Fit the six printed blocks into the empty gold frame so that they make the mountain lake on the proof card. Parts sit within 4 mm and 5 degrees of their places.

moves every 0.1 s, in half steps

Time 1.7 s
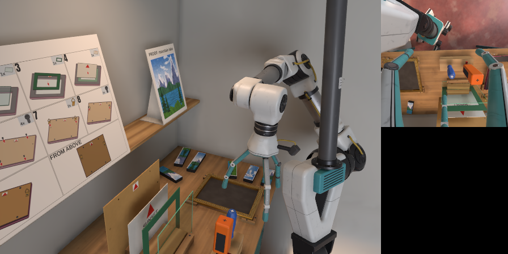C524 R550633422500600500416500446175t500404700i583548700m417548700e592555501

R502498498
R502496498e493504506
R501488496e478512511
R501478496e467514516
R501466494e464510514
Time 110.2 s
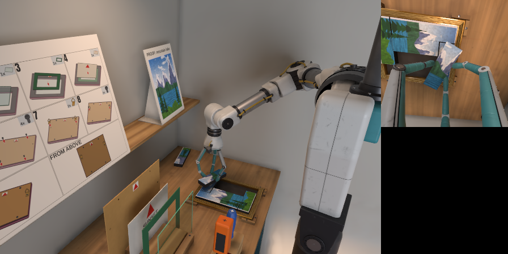C524 R528681519500600500433500575047t500465699i522517698m479517698e610567524

R582496484500620498500
R582498484500620498500i493492498m506492498
R580500484500618500500
R578504483500612500500
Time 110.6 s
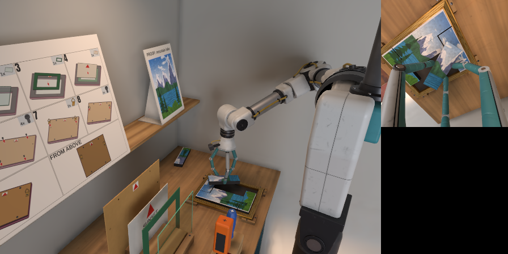C524 R543681516500600500503500600047t500465699i521517698m479517698e623566522

R566510485500596500500e559496487
R548514487500574500500
R529514492500546500500
hold
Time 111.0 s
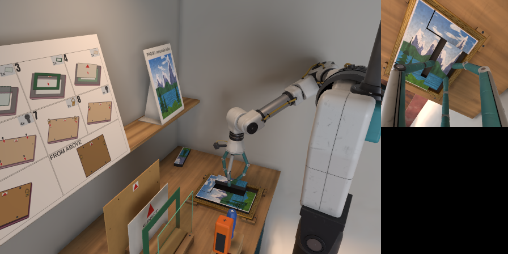C524 R551683515500600500542500591047t500465699i521517698m479517698e631566520

hold
hold
hold
R502508498500498502500
R502516500
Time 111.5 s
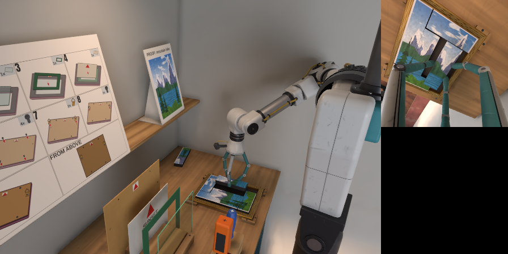C524 R551684515500600500543500590047t500465699i521517698m479517698e631566520

R502524500500498502500
R500522500500498502500
R500522498
R500518498i494490498m506491498
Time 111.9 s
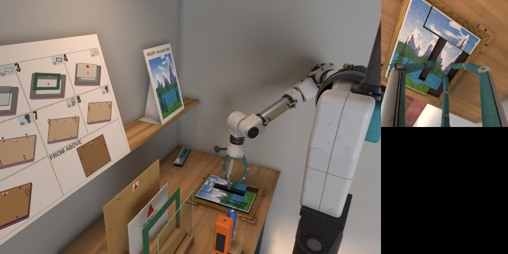C524 R551688515499600500542501591047t500465699i521517698m479517698e630568520

R501516496
R502510498
hold
R500500498
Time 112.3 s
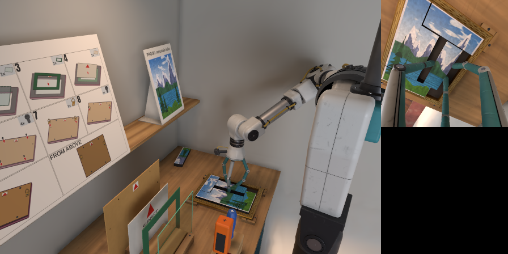C524 R551691515499600500542501591047t500465699i521517698m479517698e630569520

hold
hold
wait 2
R502498498t500507499i497495499m503495499
Rt500499500i500500501m500500501
